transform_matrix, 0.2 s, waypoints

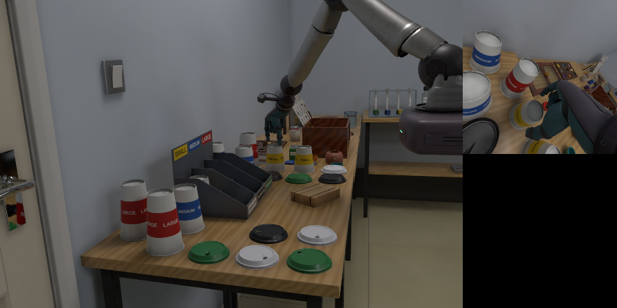R 575 -349 118, -1 0 -100, 65 -76 0, 53, tips 15 0 124, 15 93 126, 6 44 74, -10 41 66, -22 39 60. Base. Camera 229 1168 427, 31 -92 -22, -95 -31 -5
matrix: 0.763 0.646 -0.005 0.575 0.646 -0.763 -0.002 -0.349 -0.005 -0.002 -1.000 0.118; gripper: 0.053; thumb: 0.015 0.000 0.124; index: 0.015 0.093 0.126; middle: 0.006 0.044 0.074; ring: -0.010 0.041 0.066; little: -0.022 0.039 0.060
base: 0.000 0.000 0.000

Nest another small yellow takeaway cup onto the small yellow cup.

matrix: 0.763 0.646 -0.003 0.573 0.646 -0.763 -0.004 -0.359 -0.005 0.001 -1.000 0.113; thumb: 0.016 0.000 0.124; index: 0.015 0.092 0.125; middle: 0.006 0.044 0.073; ring: -0.010 0.041 0.065; little: -0.021 0.039 0.060
